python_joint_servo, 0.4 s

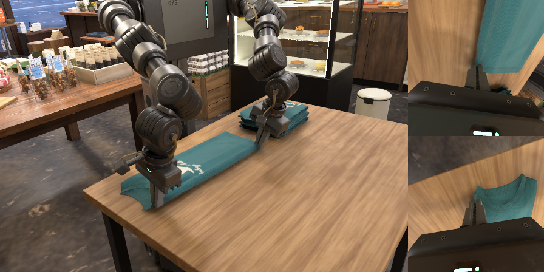R joints 85 13 -146 23 -71 49 5, 629 -413 25, -19 -6 -98, -96 -19 20, 4. L joints 89 -19 -138 37 -58 55 -103, 556 -24 23, -33 -9 -94, -93 -17 34, 3. Torso joints 720. Camera 1255 -646 509, -77 46 -44, 54 84 -6
right.servo_j([1.489, 0.219, -2.554, 0.401, -1.237, 0.858, 0.087])
right.gripper.move(0.004)
left.servo_j([1.546, -0.339, -2.417, 0.650, -1.016, 0.958, -1.791])
left.gripper.move(0.003)
torso.move(0.720)

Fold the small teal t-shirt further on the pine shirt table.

right.servo_j([1.515, 0.248, -2.511, 0.464, -1.217, 0.809, 0.116])
right.gripper.move(0.020)
left.servo_j([1.548, -0.345, -2.432, 0.637, -1.012, 0.978, -1.792])
left.gripper.move(0.020)
